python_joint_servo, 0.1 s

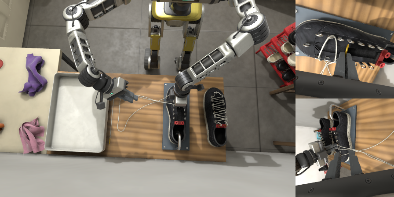R joints 94 55 -82 80 -54 68 14, 548 -206 1078, 24 71 -67, 24 -71 -66, 20. L joints 118 1 -129 75 -65 58 154, 539 -2 959, 27 0 -96, 96 0 27, 3. Torso joints 386. Base. Camera 687 -129 1866, -18 -2 -98, -5 100 -1
right.servo_j([1.647, 0.965, -1.426, 1.404, -0.947, 1.194, 0.241])
right.gripper.move(0.020)
left.servo_j([2.055, 0.010, -2.247, 1.316, -1.141, 1.005, 2.679])
left.gripper.move(0.003)
torso.move(0.386)
base.move(0.000, 0.000, 0.000)

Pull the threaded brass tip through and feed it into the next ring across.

left.servo_j([2.046, 0.006, -2.244, 1.292, -1.138, 1.012, 2.662])
left.gripper.move(0.000)
